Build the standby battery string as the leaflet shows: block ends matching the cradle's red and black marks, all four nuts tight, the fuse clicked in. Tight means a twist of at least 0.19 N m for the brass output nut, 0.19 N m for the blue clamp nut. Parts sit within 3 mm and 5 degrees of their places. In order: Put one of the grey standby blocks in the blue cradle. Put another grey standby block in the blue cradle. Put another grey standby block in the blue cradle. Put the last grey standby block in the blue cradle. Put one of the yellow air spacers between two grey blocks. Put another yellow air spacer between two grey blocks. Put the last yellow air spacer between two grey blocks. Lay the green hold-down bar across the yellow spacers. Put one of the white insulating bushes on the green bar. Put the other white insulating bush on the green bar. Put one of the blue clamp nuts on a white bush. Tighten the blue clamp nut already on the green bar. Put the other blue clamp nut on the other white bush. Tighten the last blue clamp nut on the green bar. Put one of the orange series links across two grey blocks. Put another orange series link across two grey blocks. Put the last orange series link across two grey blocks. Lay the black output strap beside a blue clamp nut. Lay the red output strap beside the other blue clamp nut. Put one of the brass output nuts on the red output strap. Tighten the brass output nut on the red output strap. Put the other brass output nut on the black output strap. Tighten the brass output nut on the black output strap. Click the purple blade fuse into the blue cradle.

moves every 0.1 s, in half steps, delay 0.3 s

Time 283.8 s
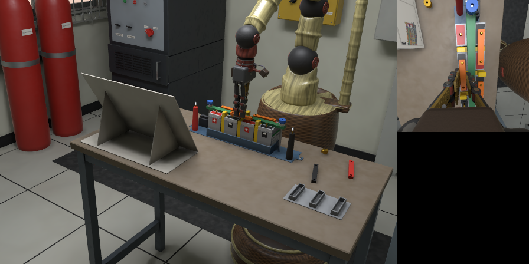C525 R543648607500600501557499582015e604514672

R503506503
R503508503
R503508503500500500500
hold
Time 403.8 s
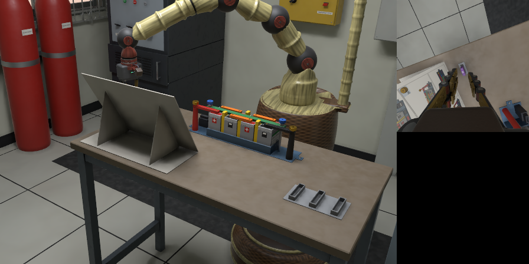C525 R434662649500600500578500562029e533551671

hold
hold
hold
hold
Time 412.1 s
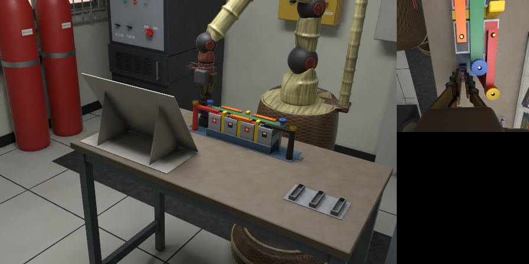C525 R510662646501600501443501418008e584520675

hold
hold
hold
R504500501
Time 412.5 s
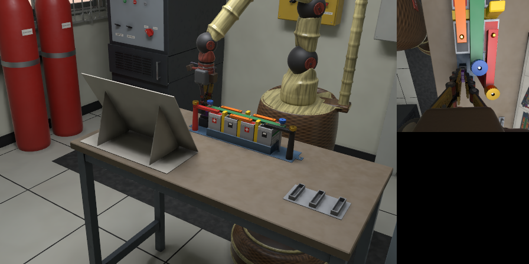C525 R510662646500600501443501418008e584519675

hold
hold
R504500501500500500500
R504500501500500500511
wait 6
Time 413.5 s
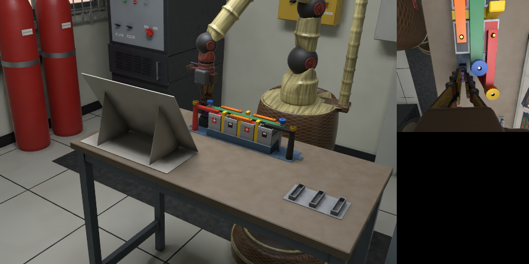C525 R510662646501600501443501418012e584520675

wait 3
R501500502498500501500
hold
hold
R503496503
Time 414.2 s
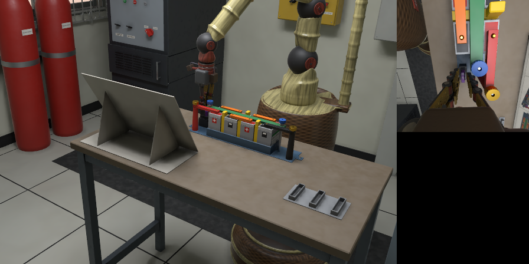C525 R510663646500600500443501418019e584520675

R503484503
R502468501
R504442501
R505418505500500500540
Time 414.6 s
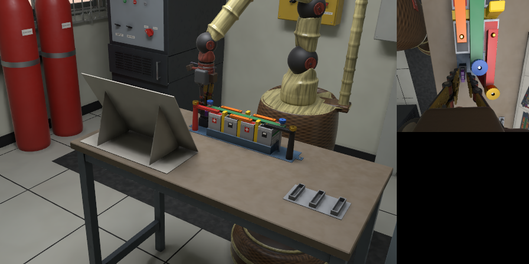C525 R510661646500600500443500418019e585519676

R510396514501500502540
R517388524501500502540
R525390537500500500540
R529400546499500498540
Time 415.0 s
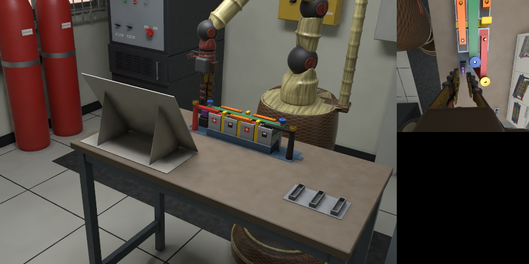C525 R511645647499600500443500418019e596514679

R529418544499500498540
R525438537501500498540
R517458524502500499540
R511476516502500499540
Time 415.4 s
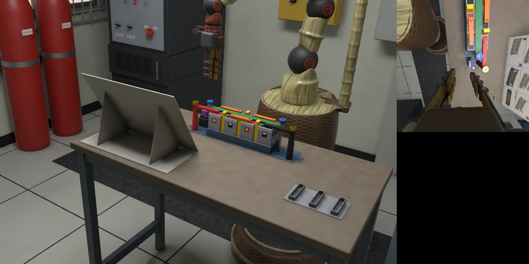C525 R516623655499600499444498417048e612510686

R506488509501500498540
R504496505501500498540
R503500503500500500540
R502500501500500500539
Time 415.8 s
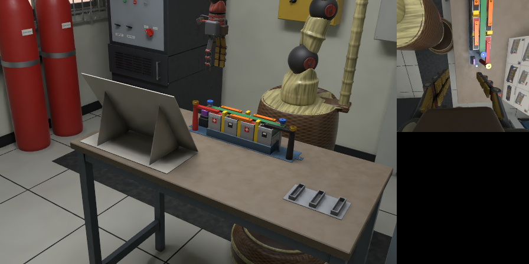C525 R518617659499600500444499417084e617509687

hold
hold
R505500503
hold
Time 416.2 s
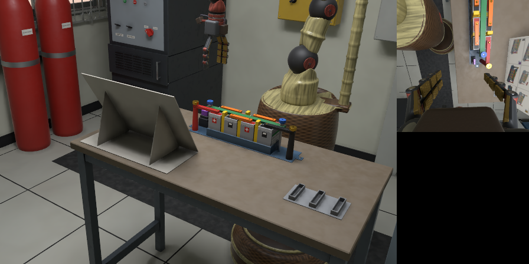C525 R518617659500600500444500417118e616509687

hold
hold
hold
hold
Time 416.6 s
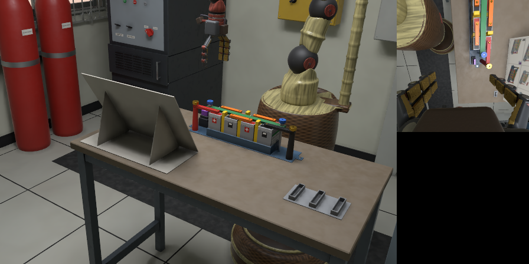C525 R518617659500600500444500417131e617509687

hold
hold
hold
hold
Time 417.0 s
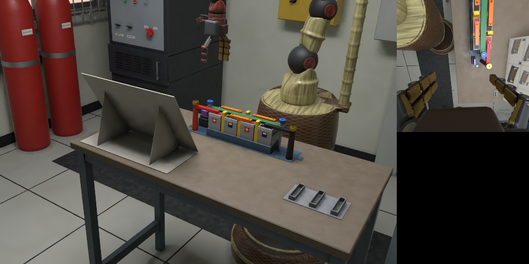C525 R518617659500600500444500417131e616509687

hold
hold
hold
hold
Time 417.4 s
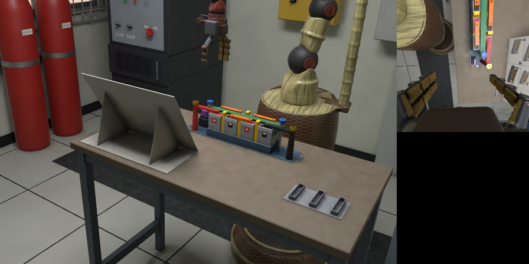C525 R518617659500600500444500417131e616509687

done
